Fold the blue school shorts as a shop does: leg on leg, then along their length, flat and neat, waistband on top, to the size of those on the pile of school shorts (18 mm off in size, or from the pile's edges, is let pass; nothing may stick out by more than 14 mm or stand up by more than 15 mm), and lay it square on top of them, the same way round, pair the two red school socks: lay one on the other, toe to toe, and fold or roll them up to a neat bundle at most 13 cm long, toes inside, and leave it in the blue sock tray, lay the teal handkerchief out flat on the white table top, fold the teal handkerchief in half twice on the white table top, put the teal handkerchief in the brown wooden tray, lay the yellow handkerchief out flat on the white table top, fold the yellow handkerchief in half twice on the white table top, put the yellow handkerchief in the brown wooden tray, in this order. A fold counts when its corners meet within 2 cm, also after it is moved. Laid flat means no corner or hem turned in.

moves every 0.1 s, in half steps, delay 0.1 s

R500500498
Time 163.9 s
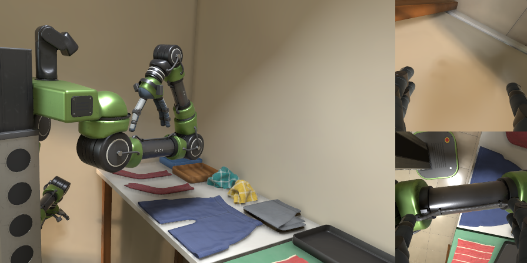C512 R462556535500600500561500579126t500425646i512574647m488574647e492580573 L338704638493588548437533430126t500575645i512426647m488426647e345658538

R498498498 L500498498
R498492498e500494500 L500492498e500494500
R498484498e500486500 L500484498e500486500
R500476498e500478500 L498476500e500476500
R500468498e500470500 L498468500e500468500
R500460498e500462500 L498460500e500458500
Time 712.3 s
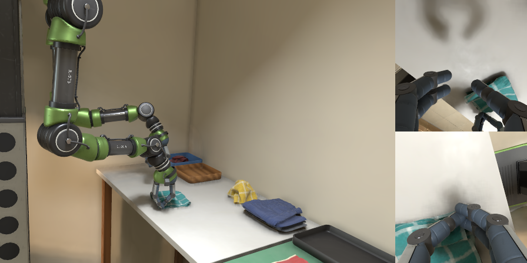C512 R472640571495600498404494473000t500497644i512500647m488504646e399564507 L458617627496599483598500481028t500523645i512478646m488478646e360565616

hold
R500496500t500516490i500487492m500486492
R500494500t500500497i500503497m500501497
R498490500t500483501i500521501m500514500
R498488498t500477502i500525501m500521501
R498486498t500477502i500522501m500522501
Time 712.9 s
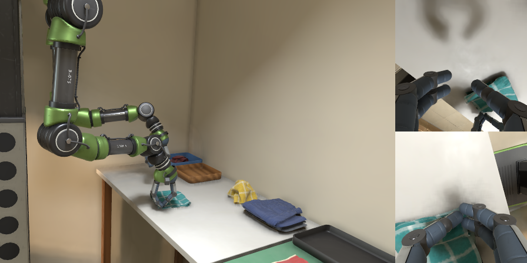C512 R472638572495600499404494473005t500489644i512511646m488510645e399564507 L458617627496599483598500481028t500523645i512478646m488478646e360565616

R498486498m500514501
R498486500
R498486500
R498486500
R498486498
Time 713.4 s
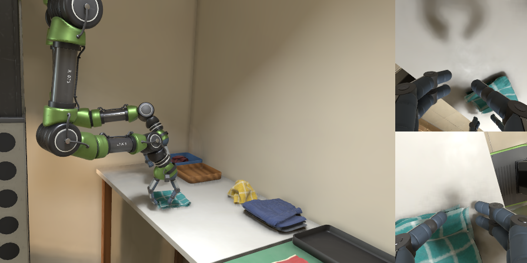C512 R472636572495600499404494473040t500471645i512528646m488528647e399564507 L458617627496599483598500481028t500523645i512478646m488478646e360565616

R500486498
R500486498
R500488500
R498490500
hold
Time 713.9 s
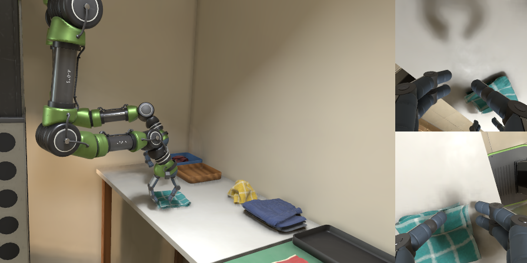C512 R472633571495600499404494473040t500471645i512528646m488528647e398564506 L458617627496599483598500481028t500523645i512478646m488478646e360565616

hold
hold
L500502490500506498500t500496500i500504500m500504500
L501506480501514494500t500495500i500505500
L505512465501524492500t500495500m500504500
L506516457502530490500t500499500i500501500m500501500
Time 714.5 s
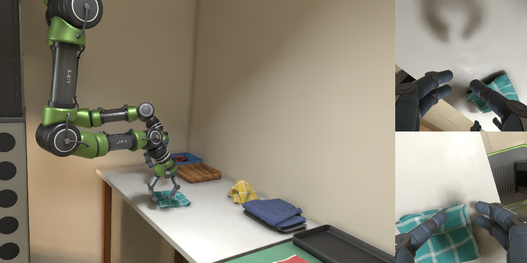C512 R472632572494600498404494473040t500471645i512528646m488528647e398564506 L459618626497599483597499478022t500520645i512481646m488480646e360565616

L507518450502536488500t500494498i500505499m500505499
L507518450502538488500t500499500i500502500m500503500
L507518450502538486500t500495499i500503499m500503499
L507518452502538488500t500501501i500500501m500500501
L505518455502538488500
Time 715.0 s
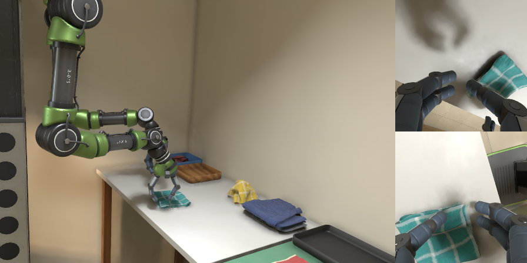C512 R472632572495600498404494473040t500471645i512528646m488528647e398564506 L461621616501599486588492454013t500515645i512485646m488485646e359565616

L505516455500538488500
L505518453500536488500
L506520448498534486500
L508522446496532486500
L508522444494532487500
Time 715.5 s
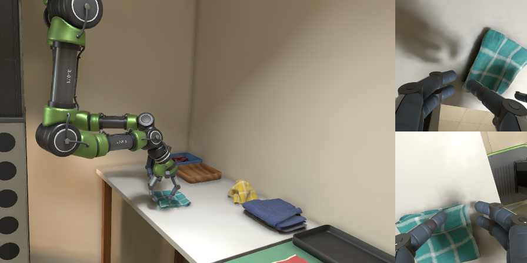C512 R472632572495600498404494473040t500471645i512528646m488528647e398564506 L462626606506599485571485431015t500516645i512485647m488484647e361565616

L506522448494534489500
L506524457496534488500
L503532469497528490500
L503540481497520492500
L500542490
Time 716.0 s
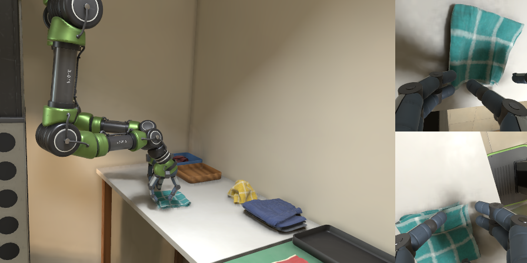C512 R472632572495600498404494473040t500471645i512528646m488528647e399564506 L464631595511597480551477417015t500516645i512485647m488484647e364565616

L499536496
L500528498
L500522500
L500516500
L498512500
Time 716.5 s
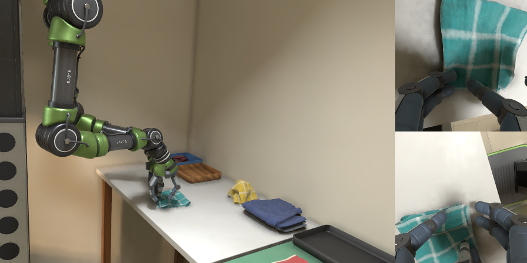C512 R472632572495600498404494473040t500471645i512528646m488528647e398564506 L464639594512597479547476415015t500516645i512485647m488484647e367565616

Li500499500
Lm500499500
Li500498500
Li500497500
Lm500498501
hold
Li500497501m500497501
hold
Li500497502m500497502
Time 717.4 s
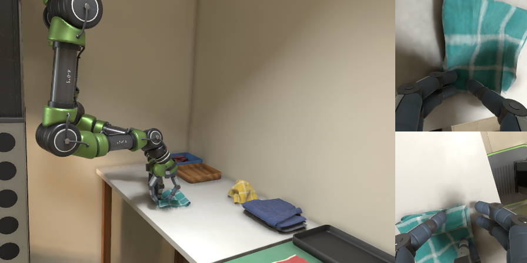C512 R472632572495600498404494473040t500471645i512528646m488528647e399564506 L465640594512597479547476415014t500516645i512485646m488485646e368565616

Li500496502m500497502
L498492500
L496482501m500496501
L498466500m500497501
L496454501500498500500i500501500m500499500
L495454507503490504500i500502499m500502499
L491462518503478508500
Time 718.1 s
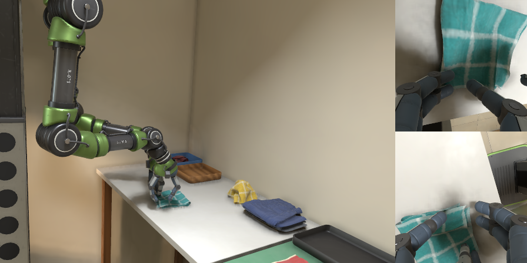C512 R472633572494600498404494473040t500471645i512528646m488528647e398564506 L465635594512597479547476415017t500516645i512482647m488482647e366565616

L487472532505472509500
L484478543505472509500m500501500
L483480549505474509500
L481482551503476510500
L480482552503478510500
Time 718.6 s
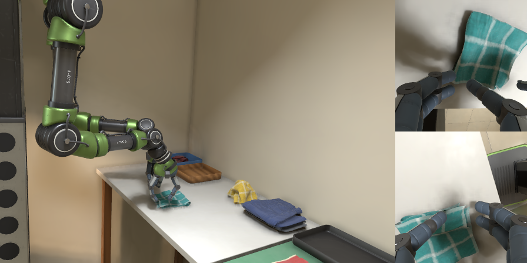C512 R472632572494600498404494473040t500471645i512528646m488528647e398564506 L462629601509598484563482424015t500516645i512484647m488484646e361565616

L481482551503478508500
L481482551505476509500
L481480551503474510500
L481478549502472512500
L483476551500472512500
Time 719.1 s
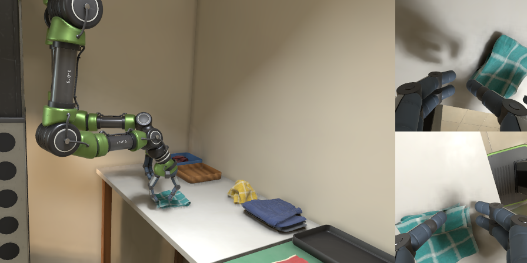C512 R472632572495600498404494473040t500471645i512528646m488528647e398564506 L458625612505599487576488436015t500516645i512484647m488485647e358565615

L485476549498470512500
L485476551498470512500
L485476549496468513500
L487474548496468513500
L488478540498472512500
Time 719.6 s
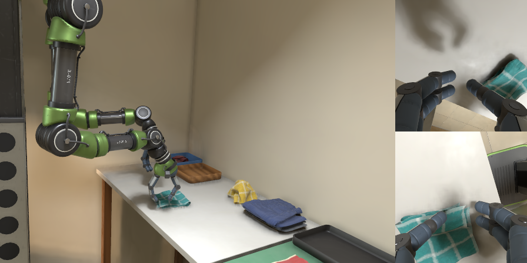C512 R472632572494600498404494473040t500471645i512528646m488528647e398564506 L455620623499599486589495455015t500516645i512484647m488485647e357565615

L492482529499478508500
L494490517499486506500
hold
hold
hold
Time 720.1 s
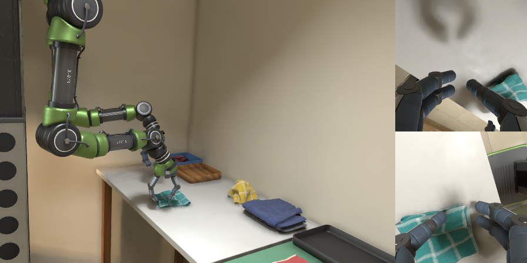C512 R472632572495600498404494473040t500471645i512528646m488528647e398564506 L454617630495598483595500469015t500516645i512484647m488485647e359565615

R498500498500504500500t500504500i500496500m500495500
R496502499500510500500t500511500i500490500m500489500
R496504501500520500500t500505499i500496499m500495499
R494506503500526500500t500501500i500498500m500497499
R494506503500530500500t500502500i500499500m500497499
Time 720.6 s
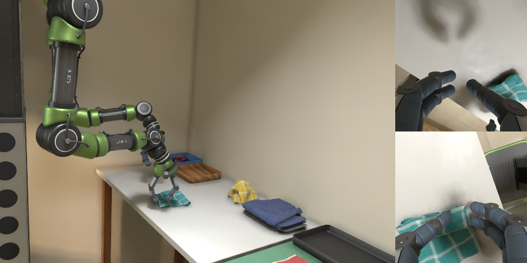C512 R472633572494600499402494480026t500478645i512522646m488521646e399564506 L454617630494598483595500469015t500516645i512484647m488485647e359565615

R494506503500530500500t500511497i500492498m500491498
R494506501500532500500t500502500i500498500m500498500
R494506501500532500500t500503500i500497500m500498500
R494506501500532500500t500509497i500492498m500493498
R494506501500530500500t500501500i500499500m500500501
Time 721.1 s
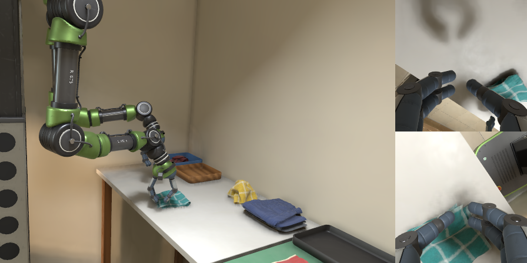C512 R471635572494600500400494503017t500483644i512518646m488516646e401564508 L454617630494598483595500469015t500516645i512484647m488485647e359565615

R494506503500530500500t500505498i500495499m500495499
R494506503500530500500t500494503i500503502m500504502
R494506503500526500500m500504501
R494506501500520500500
R496510501500512500500
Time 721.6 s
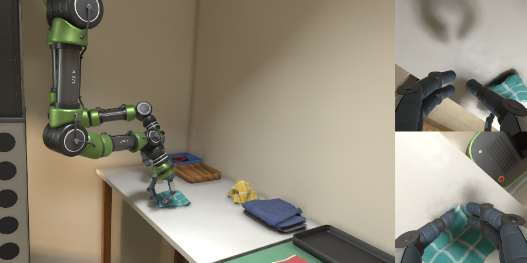C512 R470636573494600502403494524016t500483645i512516646m488516646e403565510 L454617630494598483595500469015t500516645i512484647m488485647e359565615

R498516498i500501500
R498520498
R498520498
R500516500
R500514500
